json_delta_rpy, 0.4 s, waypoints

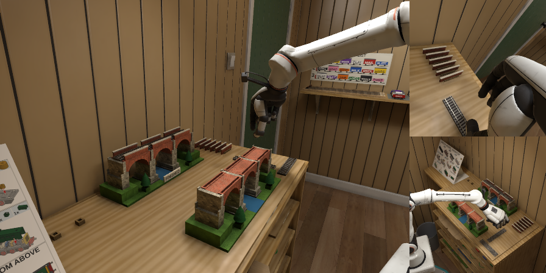R 668 -42 132, 7 8 -99, 78 -62 0, 29, tips 22 29 161, 24 97 156, 9 62 106, -14 57 94, -30 55 84. Base. Camera 72 667 417, 74 -59 -32, -62 -79 2

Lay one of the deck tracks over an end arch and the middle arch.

{"arm": {"position": {"x": 7.2, "y": -6.1, "z": -86.9}, "rotation": {"roll": 0.4, "pitch": -1.7, "yaw": -27.6}, "grip": 0.17, "thumb": {"thumb_x": 1.6, "thumb_y": 6.5, "thumb_z": -6.8}, "index": {"index_x": 0.0, "index_y": -2.1, "index_z": 0.1}, "middle": {"middle_x": 0.1, "middle_y": -0.2, "middle_z": 0.3}, "ring": {"ring_x": -0.1, "ring_y": 0.0, "ring_z": 0.0}, "little": {"little_x": 0.4, "little_y": -0.1, "little_z": -0.1}}, "base": {"forward": 0.1, "left": 0.0, "turn_left": 0.0}}
